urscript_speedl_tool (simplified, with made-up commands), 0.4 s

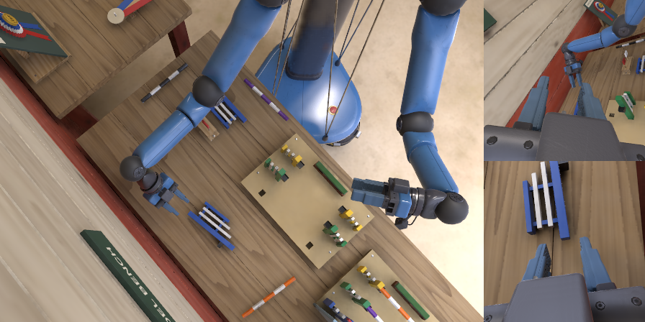R -195 1436 122, 50 76 -40, -62 0 -78, 40. L 288 1097 132, -97 12 22, 24 72 65, 40. Base. Camera 1506, 0 98 18, 100 0 0

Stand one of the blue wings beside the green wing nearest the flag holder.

right: speedl(in_tool([0.002, 0.000, 0.039, 0.00, 0.00, 0.00]), a=5)
right: rq_move(146)
left: speedl(in_tool([0.000, 0.000, 0.000, 0.00, 0.00, 0.00]), a=5)
left: rq_move(147)
set_base([0.000, 0.000, 0.000])
